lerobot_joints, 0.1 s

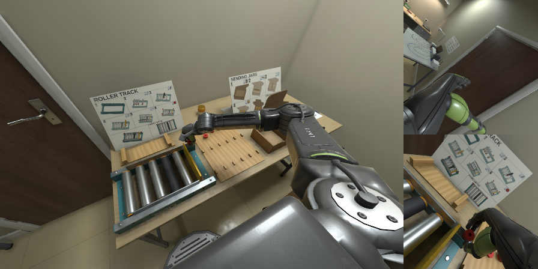R joints 72 48 -93 101 44 -51 55, 535 -175 78, 1 0 -100, 97 26 1, 28, tips 14 24 124, 24 66 125, 6 68 126, -10 43 56, -22 42 51. L joints -7 104 59 143 47 -97 165, 382 342 621, 99 -15 3, -14 -99 -2, 96, tips 15 12 123, 21 -106 124, 4 -106 125, -13 -107 122, -28 -104 102. Torso joints 458. Base. Head -26 47. Camera 94 -34 626, 61 -30 -73, -43 -90 0
{"right_j1.pos": 72.4, "right_j2.pos": 47.6, "right_j3.pos": -93.0, "right_j4.pos": 100.7, "right_j5.pos": 44.5, "right_j6.pos": -50.6, "right_j7.pos": 54.7, "right_grip.pos": 29, "right_thumb_x.pos": 14.5, "right_thumb_y.pos": 24.2, "right_thumb_z.pos": 124.2, "right_index_x.pos": 24.3, "right_index_y.pos": 66.3, "right_index_z.pos": 124.8, "right_middle_x.pos": 6.3, "right_middle_y.pos": 68.5, "right_middle_z.pos": 125.7, "right_ring_x.pos": -9.9, "right_ring_y.pos": 42.6, "right_ring_z.pos": 56.2, "right_little_x.pos": -21.9, "right_little_y.pos": 41.7, "right_little_z.pos": 51.0, "left_j1.pos": -7.0, "left_j2.pos": 104.2, "left_j3.pos": 58.8, "left_j4.pos": 143.2, "left_j5.pos": 47.4, "left_j6.pos": -96.9, "left_j7.pos": 164.6, "left_grip.pos": 100, "left_thumb_x.pos": 15.0, "left_thumb_y.pos": 12.0, "left_thumb_z.pos": 123.1, "left_index_x.pos": 21.1, "left_index_y.pos": -105.8, "left_index_z.pos": 124.2, "left_middle_x.pos": 4.0, "left_middle_y.pos": -106.3, "left_middle_z.pos": 125.3, "left_ring_x.pos": -12.5, "left_ring_y.pos": -106.9, "left_ring_z.pos": 121.6, "left_little_x.pos": -28.2, "left_little_y.pos": -104.4, "left_little_z.pos": 102.2, "t1.pos": 457.7, "forward.pos": 0.0, "left.pos": 0.0, "turn_left.pos": 0.0, "pan.pos": -25.7, "tilt.pos": 46.9}

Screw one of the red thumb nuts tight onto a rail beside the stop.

{"right_j1.pos": 72.4, "right_j2.pos": 47.6, "right_j3.pos": -93.0, "right_j4.pos": 100.7, "right_j5.pos": 44.5, "right_j6.pos": -50.5, "right_j7.pos": 54.5, "right_grip.pos": 35, "right_thumb_x.pos": 14.5, "right_thumb_y.pos": 21.4, "right_thumb_z.pos": 124.2, "right_index_x.pos": 24.4, "right_index_y.pos": 69.0, "right_index_z.pos": 124.7, "right_middle_x.pos": 6.1, "right_middle_y.pos": 71.0, "right_middle_z.pos": 125.2, "right_ring_x.pos": -10.2, "right_ring_y.pos": 42.1, "right_ring_z.pos": 56.5, "right_little_x.pos": -21.3, "right_little_y.pos": 41.1, "right_little_z.pos": 51.3, "left_j1.pos": -7.0, "left_j2.pos": 104.2, "left_j3.pos": 58.8, "left_j4.pos": 143.2, "left_j5.pos": 47.4, "left_j6.pos": -96.9, "left_j7.pos": 164.6, "left_grip.pos": 100, "left_thumb_x.pos": 15.0, "left_thumb_y.pos": 11.9, "left_thumb_z.pos": 123.1, "left_index_x.pos": 21.1, "left_index_y.pos": -105.6, "left_index_z.pos": 124.2, "left_middle_x.pos": 4.0, "left_middle_y.pos": -106.2, "left_middle_z.pos": 125.3, "left_ring_x.pos": -12.6, "left_ring_y.pos": -106.9, "left_ring_z.pos": 121.5, "left_little_x.pos": -28.2, "left_little_y.pos": -104.4, "left_little_z.pos": 102.2, "t1.pos": 457.7, "forward.pos": 0.0, "left.pos": 0.0, "turn_left.pos": 0.0, "pan.pos": -25.7, "tilt.pos": 46.9}
